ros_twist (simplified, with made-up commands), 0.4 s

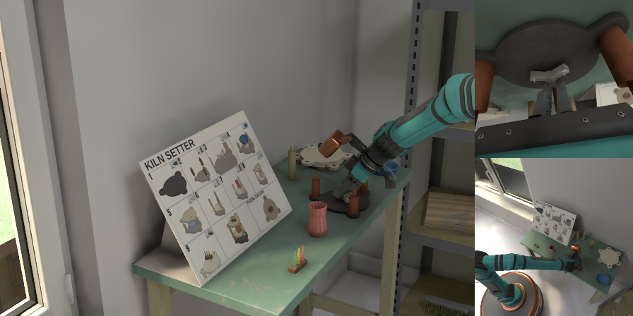R 711 12 33, 43 46 -78, -74 68 0, 10. Camera -683 848 789, 87 -33 -37, -37 -93 -3

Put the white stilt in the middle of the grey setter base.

twist: {linear: {x: -0.001, y: 0.001, z: -0.008}, angular: {x: 0.00, y: 0.00, z: 0.00}}
gripper: {position: 0.028}
